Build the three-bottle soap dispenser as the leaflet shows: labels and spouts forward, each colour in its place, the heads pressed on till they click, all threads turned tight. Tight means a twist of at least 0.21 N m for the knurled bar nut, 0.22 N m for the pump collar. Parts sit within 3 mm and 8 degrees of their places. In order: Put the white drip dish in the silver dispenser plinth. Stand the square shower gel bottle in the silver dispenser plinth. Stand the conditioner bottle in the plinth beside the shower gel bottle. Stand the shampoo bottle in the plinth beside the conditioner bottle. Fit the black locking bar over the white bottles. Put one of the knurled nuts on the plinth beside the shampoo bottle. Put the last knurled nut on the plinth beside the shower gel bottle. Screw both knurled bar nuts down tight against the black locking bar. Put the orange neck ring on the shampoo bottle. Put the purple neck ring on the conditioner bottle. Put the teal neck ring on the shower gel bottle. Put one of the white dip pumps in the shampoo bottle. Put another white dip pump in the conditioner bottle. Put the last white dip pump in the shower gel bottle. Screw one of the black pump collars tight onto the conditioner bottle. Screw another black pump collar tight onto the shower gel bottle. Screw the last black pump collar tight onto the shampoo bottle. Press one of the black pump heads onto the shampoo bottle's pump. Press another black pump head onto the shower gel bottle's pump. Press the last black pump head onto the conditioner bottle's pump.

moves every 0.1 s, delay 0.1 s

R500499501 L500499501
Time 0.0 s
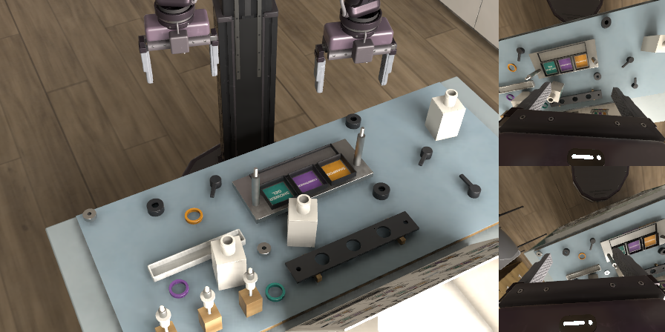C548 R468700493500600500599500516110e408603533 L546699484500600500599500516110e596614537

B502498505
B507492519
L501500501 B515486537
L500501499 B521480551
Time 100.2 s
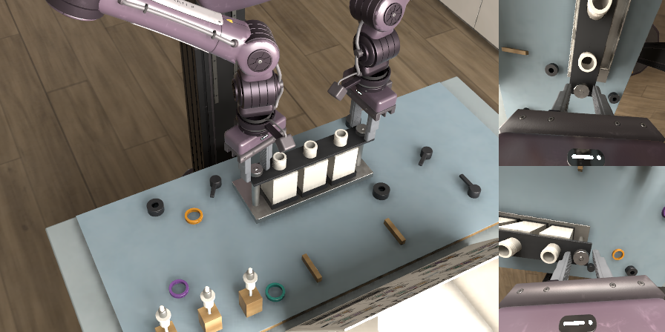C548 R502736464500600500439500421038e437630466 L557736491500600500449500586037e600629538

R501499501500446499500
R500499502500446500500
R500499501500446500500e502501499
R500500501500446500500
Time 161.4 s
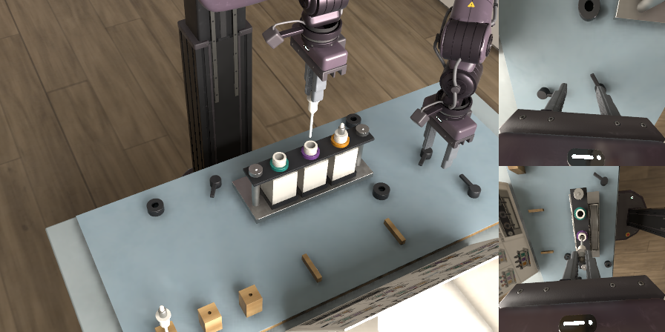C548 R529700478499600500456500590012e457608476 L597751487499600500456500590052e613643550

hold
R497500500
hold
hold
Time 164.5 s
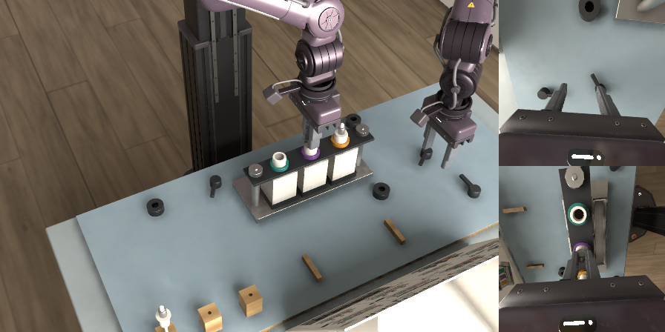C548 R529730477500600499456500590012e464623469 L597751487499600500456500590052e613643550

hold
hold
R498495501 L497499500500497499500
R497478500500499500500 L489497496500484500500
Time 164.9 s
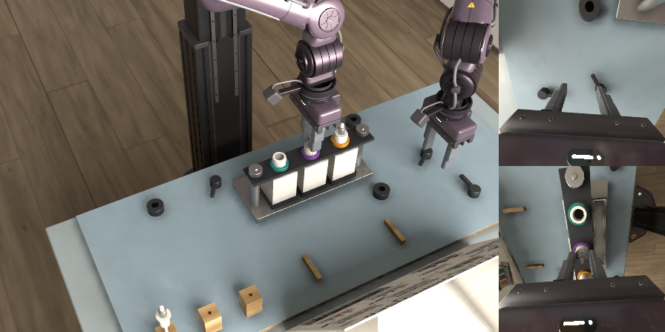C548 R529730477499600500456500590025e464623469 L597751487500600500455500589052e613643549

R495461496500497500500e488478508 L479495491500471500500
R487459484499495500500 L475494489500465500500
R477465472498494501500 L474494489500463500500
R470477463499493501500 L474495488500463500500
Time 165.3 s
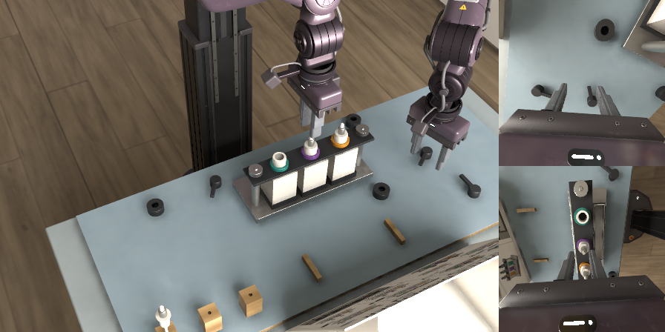C548 R525715472499600498451501587025e455613473 L589749483500600500421500562052e610647545

R468489458499493501500 L475495488500463500500
R467497456499493501500 L475495489500464500500
R467500457498493502503 L476495489500464500500
R466502457498493502500e483508496 L476497489500463500500e485504482
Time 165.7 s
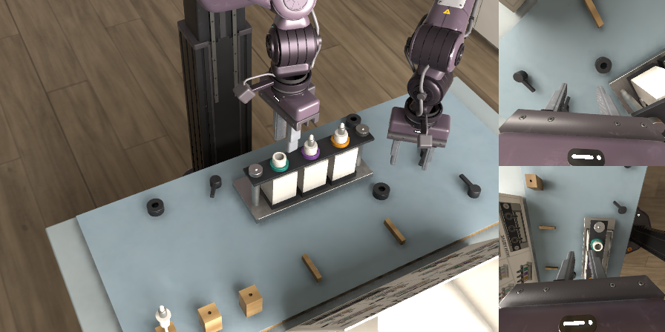C548 R511710453498600497442501582025e444613472 L578748477500600500401500511052e606651539

R466503458498493502505e484510495 L476499490500464500500e483499481
R466505457498493501500e486514494 L480506492500470500500e485504484
R467505457498493501500e490513495 L486512495500477500500
R467504457498493502500e494510496 L493510498500487500500
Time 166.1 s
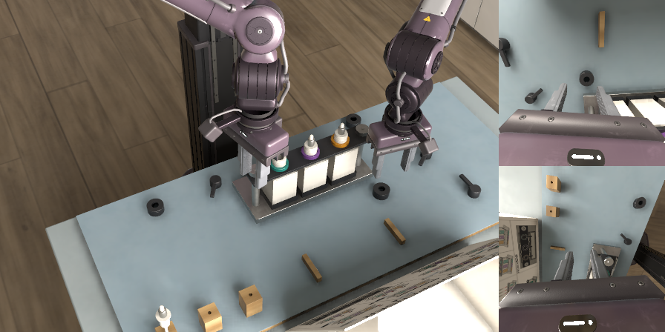C548 R497712434496600494434502575030e436618471 L569749473500600500407500462052e601652533

R468503457498493502500e496513494
R468504458498494502500e498515493
R468504458498493502503e501517493
R467504458498493502500
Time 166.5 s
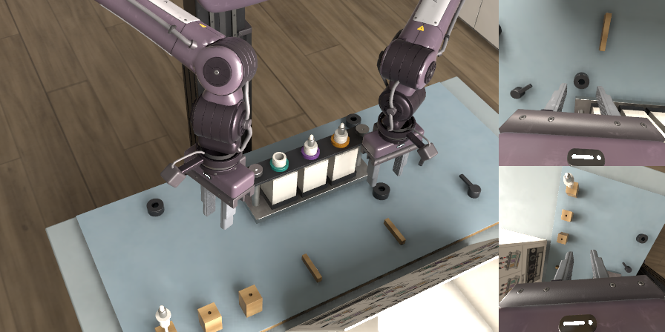C548 R482714414494600492426501568030e433623469 L568751472500600500410500456052e600653533

R468505458498493502500
R469505458498493502500e514519491
R471507461499493502500e517527489
R478513472499495501500
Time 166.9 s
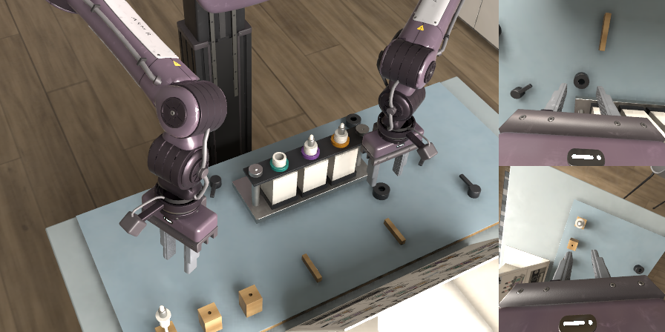C548 R468717395493599490419500559033e437631465 L568751472500600500410500456052e600653533

R487517483499497501500
R494511494
hold
hold
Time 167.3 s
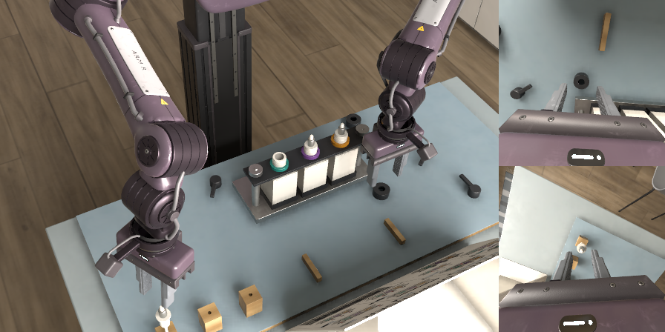C548 R462723388492599489417499556033e440636464 L568751472500600500410500456052e600653533

R500498503499500500500
R500499502
hold
hold
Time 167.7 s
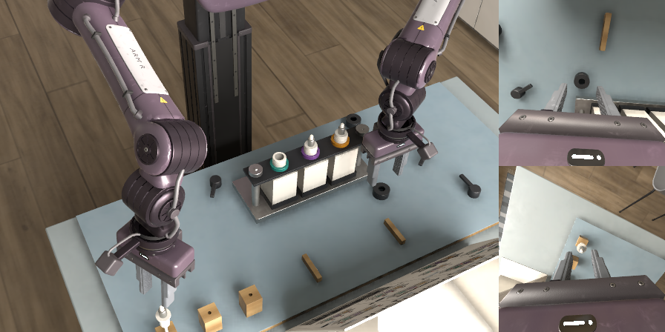C548 R462723388492599488417500556033e439635464 L568751472500600500410500456052e600653533

hold
R501498504
R501498504
hold
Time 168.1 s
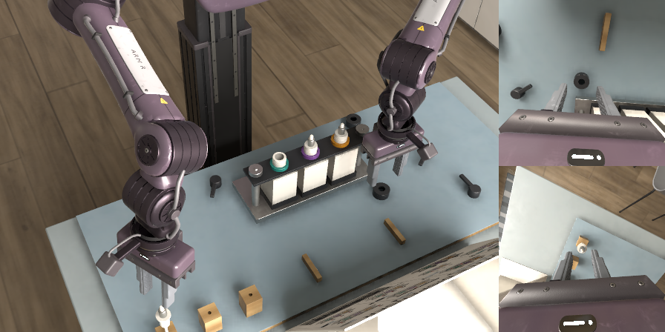C548 R463723388492599488417500556033e439635464 L568751472500600500410500456052e600653533

R500499503
hold
hold
R501512503e505514497
R502525503e506524495
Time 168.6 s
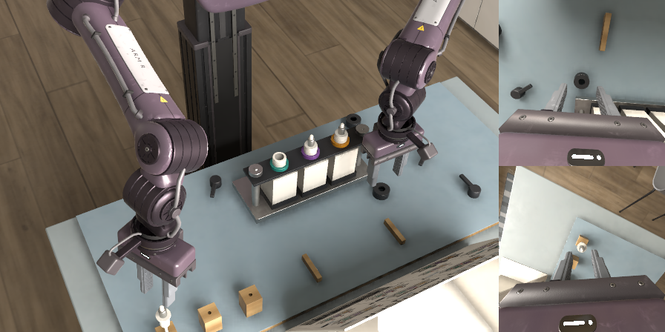C548 R463725388492599488417500556033e439637464 L568751472500600500410500456052e600653533

R500527503
R500521502
R500516502
R501512503
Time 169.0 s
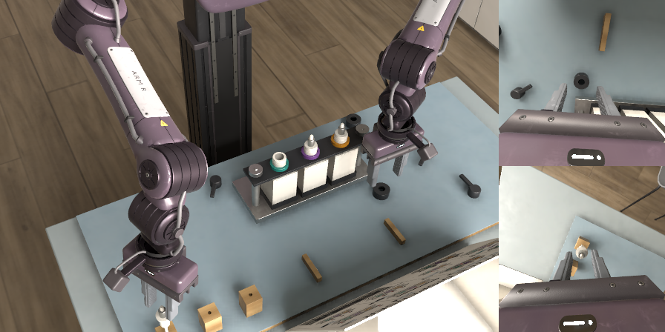C548 R463735388492599489417500556033e439644462 L568751472500600500410500456052e600653533

hold
R500501503
hold
R500499502500500500467
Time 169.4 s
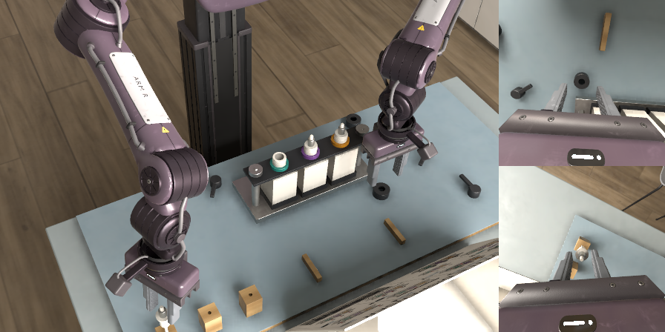C548 R463737389492599488417500556033e439645462 L568751472500600500410500456052e600653533

hold
hold
hold
hold
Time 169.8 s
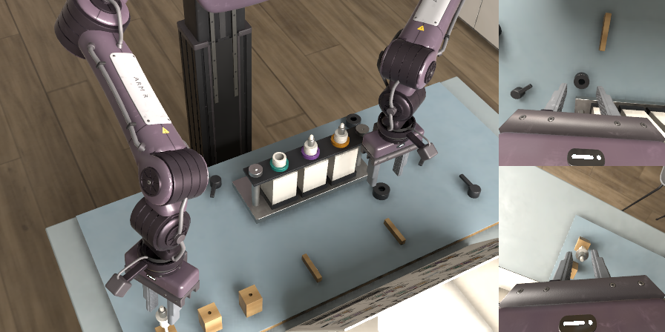C548 R463737388492599489417500556024e440645462 L568751472500600500410500456052e600653533

hold
hold
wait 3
R500478503
R500456503
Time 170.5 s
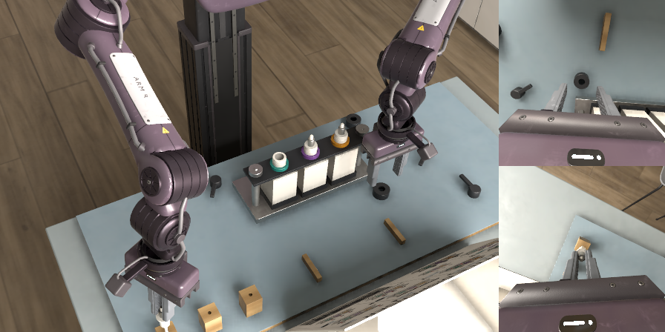C548 R463736388492599489417500556012e439643463 L568751472500600500410500456052e600653533

R502445506
R505446511
R511450520
R517457529e495475508
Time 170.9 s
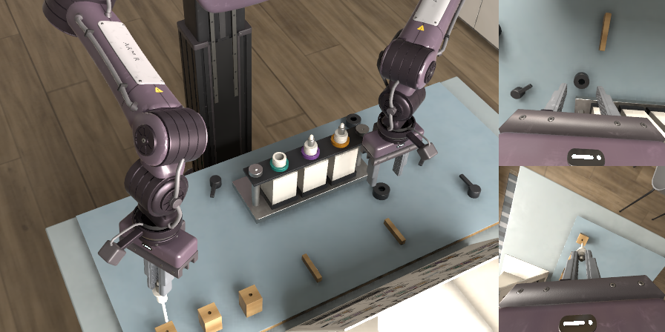C548 R465713391492599488417500556012e435631465 L568751472500600500410500456052e600653533

R522466537e494474510
R525475544e494475511
R527484547e496479510
R529490548e501481509
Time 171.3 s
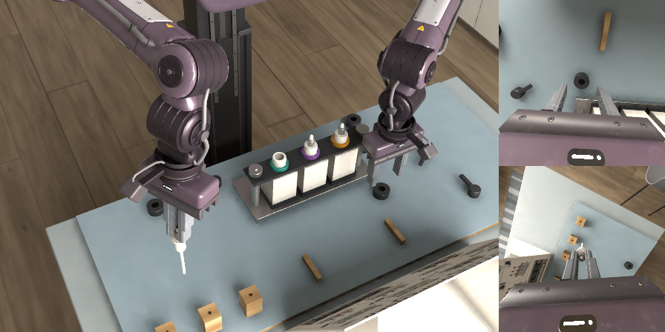C548 R475700407492599487417500556012e430620471 L568751472500600500410500456052e600653533

R530494549e504484508
R530496549e507484508
R529497550e509486506
R529497550e513486505
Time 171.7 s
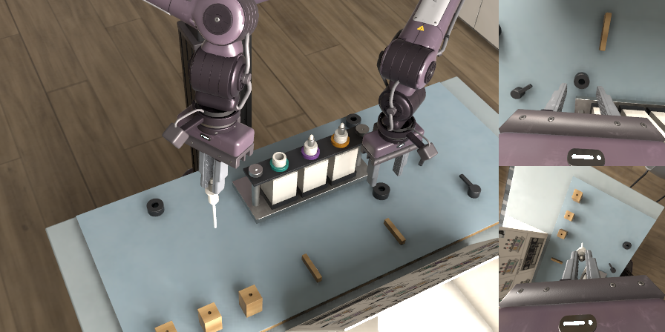C548 R487698428492599488417500556012e431613475 L568751472500600500410500456052e600653533

R530496549e516485506
R530496549e518488504
R529497549e521488505
R529498548e524486508
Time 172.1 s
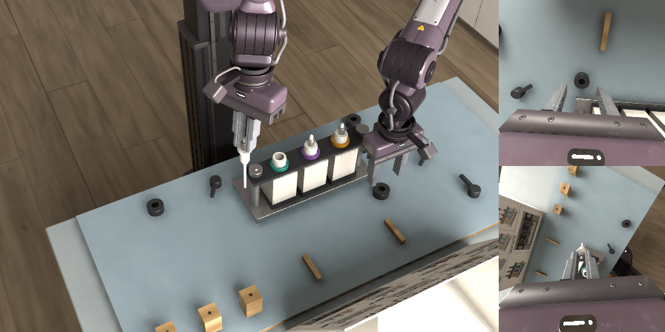C548 R500696449492599488417500556012e438606478 L568751472500600500410500456052e600653533

R528500546e525490506
R525502542e524496501
R517509530e520502497
R509515517
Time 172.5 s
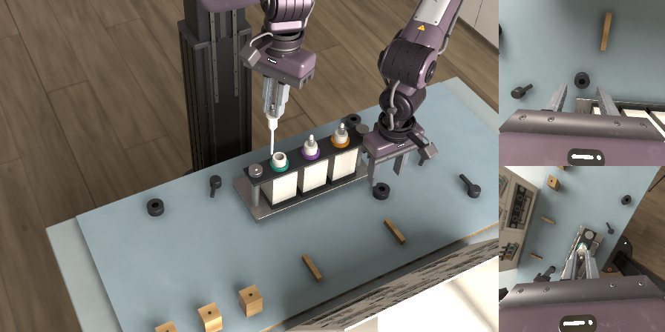C548 R512697468492599488417500556012e447603479 L568751473500600500410500456052e600653533

R503511507
hold
hold
R499499501
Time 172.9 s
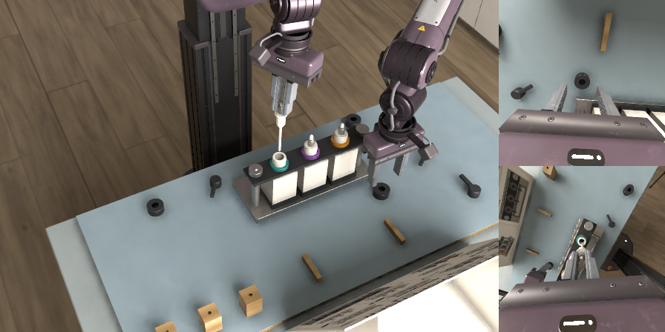C548 R513701470492599488417500556012e449605478 L568751472500600500410500456052e600653533

R500502501
R500517500
R500533499
R500535499
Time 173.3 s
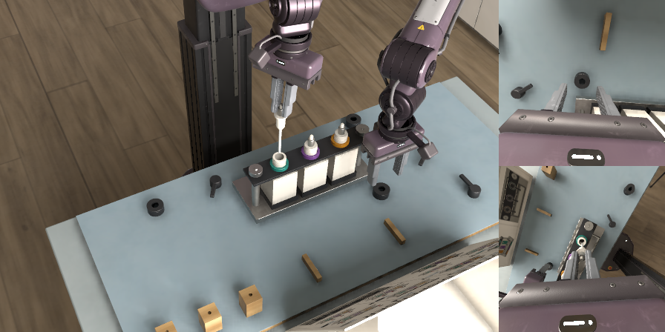C548 R513706470492599488417500556012e451608475 L568751473500600500410500456052e600653533

R500529500
R500522501e508510494
R499517502e506507496
R499513502e504507496
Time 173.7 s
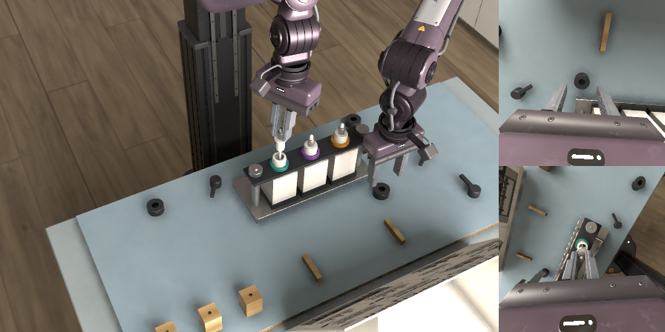C548 R514719469492599488417500556012e455613473 L568751472500600500410500456052e600653533

R499511501e504507496
R500509500e504506497
R500509500e503505497
R499510501e505506497
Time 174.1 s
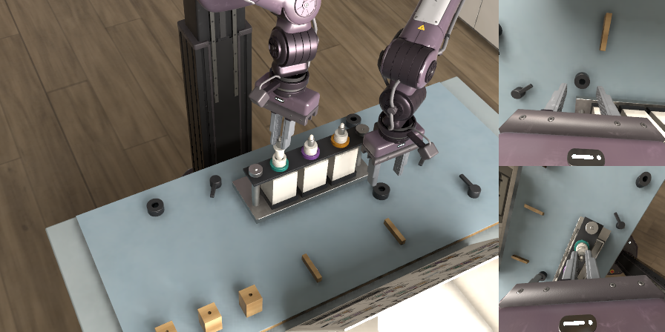C548 R514724469492599488417500556012e456616471 L568751472500600500410500456052e600653533

R499511502
R500511502
R500509501
R499505501
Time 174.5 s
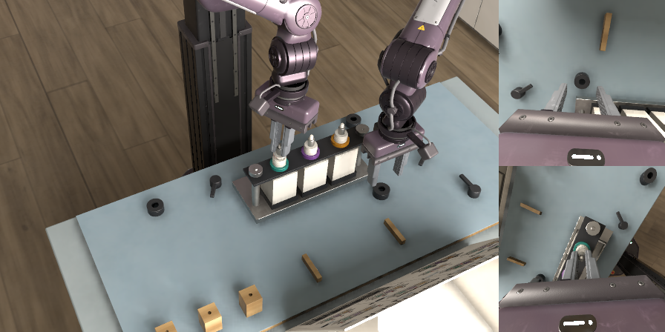C548 R514729470492599488417500556012e458618470 L568751472500600500410500456052e600653533

R499501501
hold
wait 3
R498500500
R498500499
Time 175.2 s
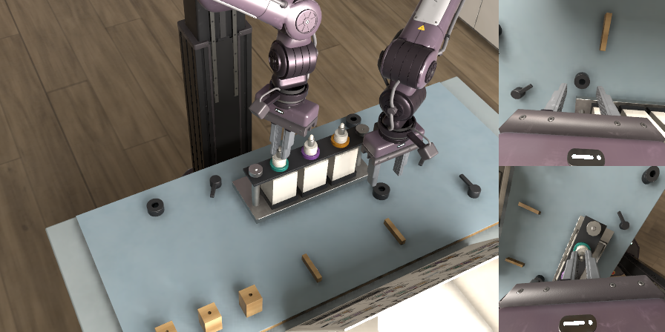C548 R514729470492599488417500556012e458619470 L568751472500600500410500456052e600653533

hold
hold
L499511501
L499522501
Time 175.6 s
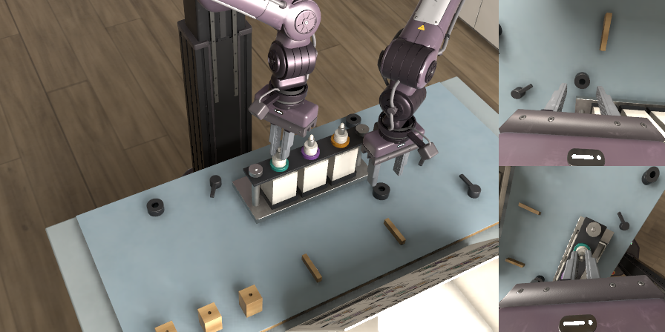C548 R513729469492599488417500556012e457619470 L568751472500600500410500456052e600654532

L499522501
L499518501
L499514501
L499511501
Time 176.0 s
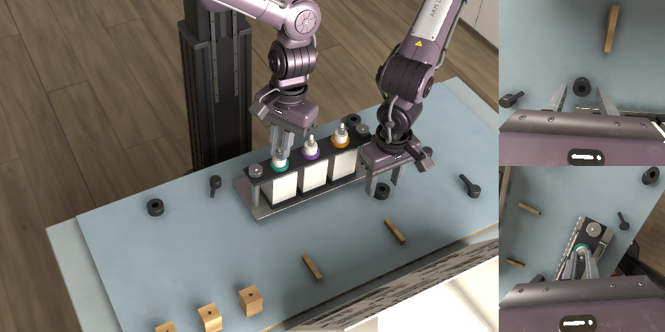C548 R513729469492599488417500556012e457619470 L568761473500600500410500456052e598659531

L499506501
hold
hold
R499500501500500500513 L500499501500500500470
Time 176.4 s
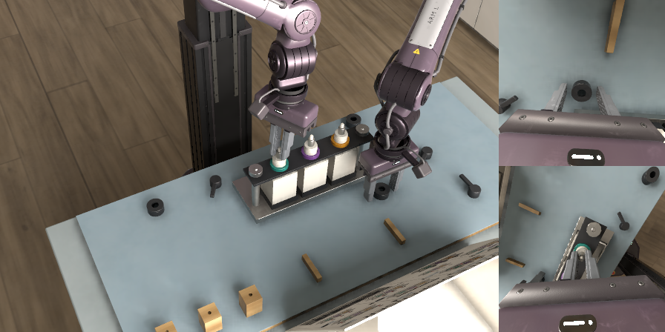C548 R513729469492599488417500556012e457619470 L568763473500600500410500456052e598660531

hold
hold
hold
hold
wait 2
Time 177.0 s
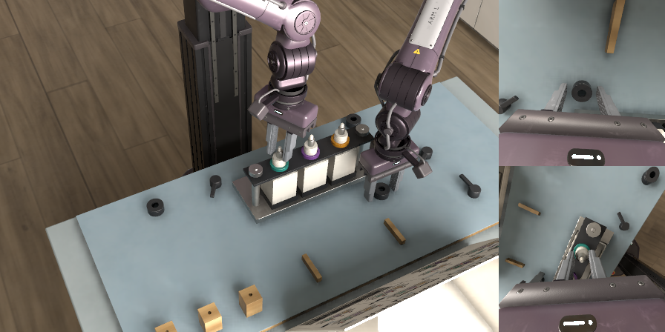C548 R513730469492599488417500556025e457619470 L568763472500600500410500456052e598660531

hold
hold
hold
hold
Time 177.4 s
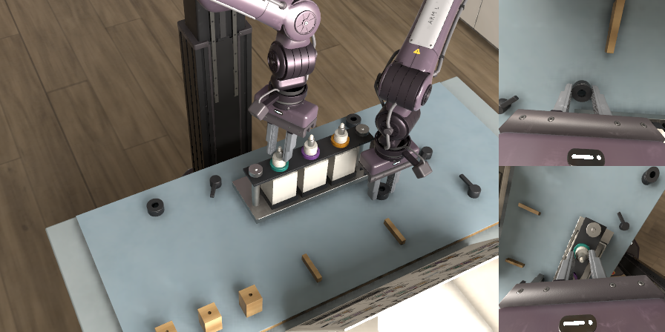C548 R513729469492599488417500556025e457619470 L568763473500600500410500456033e598660531

hold
hold
L499499501
hold
L499499501
L499499501
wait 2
R498480501500494500500 L498480501500490500500
R494462501501487500500 L497459502500481500500
R478466500503477501500e469478510 L494449503499475500500e504471502
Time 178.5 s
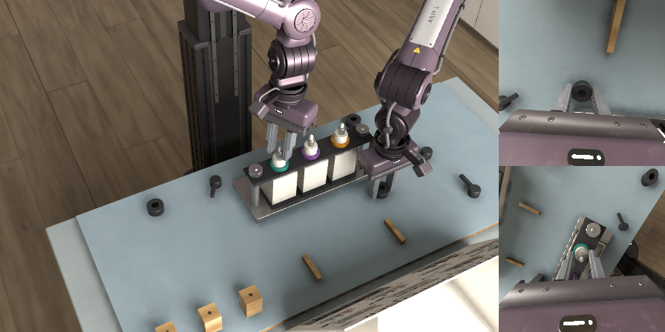C548 R513724469493599488414500550025e453614472 L567758472500600500415500447033e600657533

R461482498504469502506e456492505 L489449503500472500500e498461498
R452500496505466502500e449512497 L483450503501471500500e492458496
R450515494505465502515e449524494 L477453502501471500500e487460496
R452524494504464502500e452530496 L470458503501471500500e483462494
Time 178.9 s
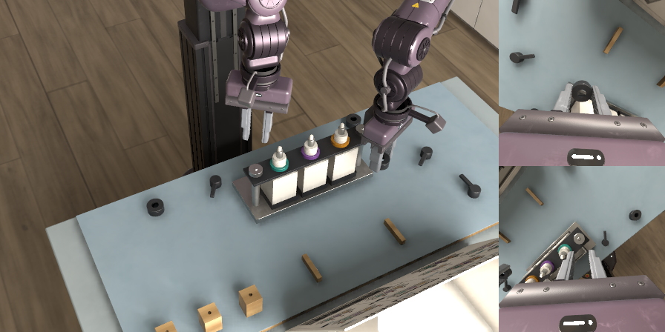C548 R496719468495600492400496506025e431616472 L562736474500600499444499417033e598639532

R454526496503464501522e452533501 L464463505500471500500e479466492
R455526497503465501500e452535506 L459470507500471500500e477474491
R456526498503465501500e454537511 L455476508500471501500e475480489
R456527497503464500503e454540517 L455481508500472501500e473483489
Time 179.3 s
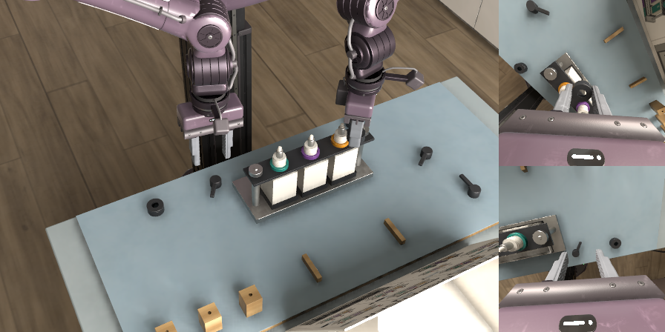C548 R476731465497600495411495454050e409632475 L545721475500600499485499401033e589626529

R456527496502464500500e456540523 L460486507500475500500e475490488
R458528497502465500500e462537526 L472499505500483500500e483502489
R461528497502467500500e470531525 L485510503500490501500
R472527498501474500500 L496509502500495501500
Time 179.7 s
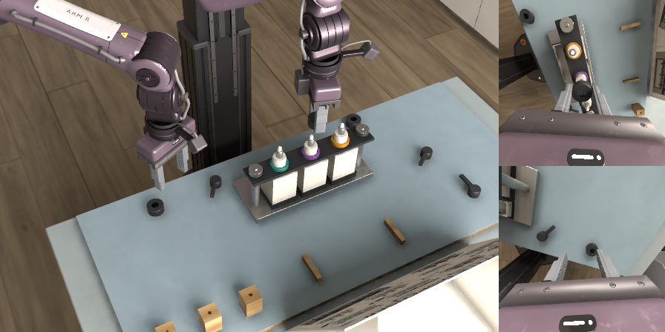C548 R456743463500600499447499415053e391648487 L529718478501600499517499401033e582625525

R484524499501482500500
R493514500500490500500
R498504501
hold
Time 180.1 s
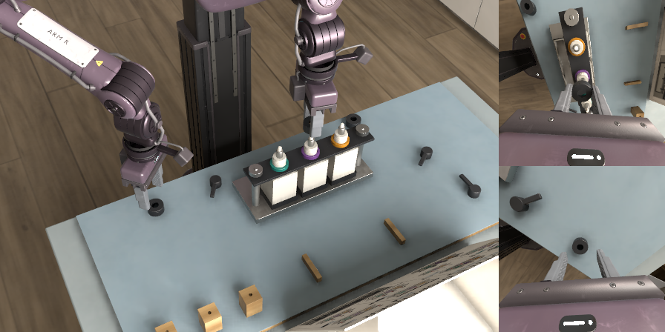C548 R450752462500600500468500405053e389651489 L529719477500600500520500402033e582625525

hold
hold
hold
R502498501 L502499501
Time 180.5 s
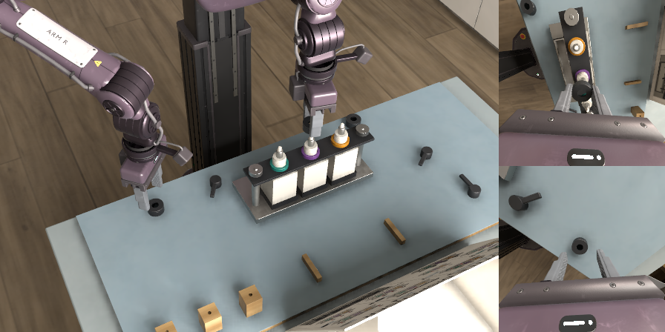C548 R450752463500600500468500405053e389651489 L529719478500600499520499402033e582625525

hold
R502498502
R501499502
hold
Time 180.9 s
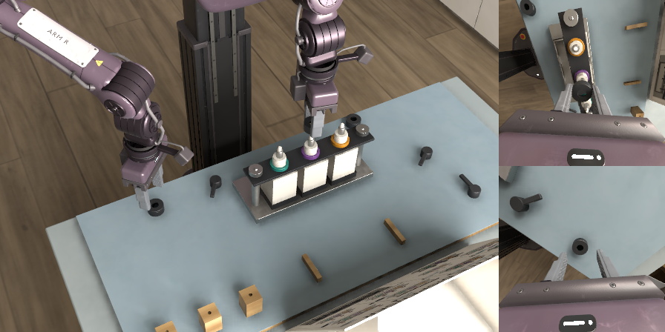C548 R450752463500600500468500405053e389651489 L529719477500600499520499402033e582625525

L500501502
L501507502
L501513502501500500500
L501513501
